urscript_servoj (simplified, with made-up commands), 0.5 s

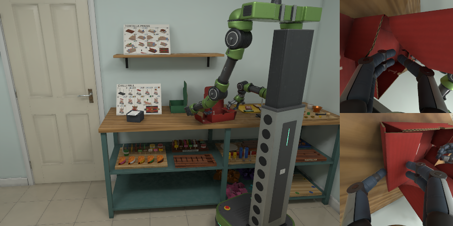R joints -5 -5 101 -10 -81 -78, 499 -134 957, 30 52 -80, -8 85 52, 40, tips 0 -30 145, 12 28 146, -12 27 146. L joints 10 15 47 99 -98 60, 527 62 962, 14 -87 -47, 0 -48 88, 4, tips 0 11 146, 12 -10 146, -12 -10 147. Torso joints 807. Base. Camera -1032 1237 1542, 85 -43 -30, -45 -89 -1
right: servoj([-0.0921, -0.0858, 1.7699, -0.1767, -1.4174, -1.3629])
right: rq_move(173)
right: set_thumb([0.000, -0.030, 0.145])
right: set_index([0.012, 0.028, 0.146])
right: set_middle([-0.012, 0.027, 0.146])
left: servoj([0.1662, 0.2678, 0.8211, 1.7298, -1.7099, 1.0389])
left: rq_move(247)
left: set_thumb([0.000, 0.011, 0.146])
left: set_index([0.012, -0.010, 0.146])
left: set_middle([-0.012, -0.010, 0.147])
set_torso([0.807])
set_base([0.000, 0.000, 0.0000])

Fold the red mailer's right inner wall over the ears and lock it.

right: servoj([-0.4456, -0.0809, 1.6619, -0.7094, -1.4722, -0.8563])
right: rq_move(205)
right: set_thumb([0.000, -0.023, 0.143])
right: set_index([0.012, 0.023, 0.145])
right: set_middle([-0.012, 0.022, 0.144])
left: servoj([0.1615, 0.3066, 0.6981, 1.7531, -1.7439, 0.9769])
left: rq_move(226)
left: set_thumb([0.000, 0.011, 0.145])
left: set_index([0.012, -0.015, 0.147])
left: set_middle([-0.012, -0.027, 0.150])
set_torso([0.805])
set_base([0.000, 0.000, -0.0004])
